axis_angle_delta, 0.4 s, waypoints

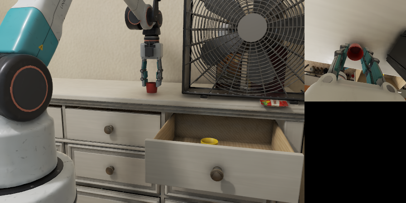R 566 439 250, 0 0 -100, 74 -67 0, 47. Camera 49 -582 415, 44 87 -22, 89 -45 0

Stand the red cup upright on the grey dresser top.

position: 0.0 0.1 -0.8; rotation: 0.92 -0.40 0.01 0.4; gripper: 7.2
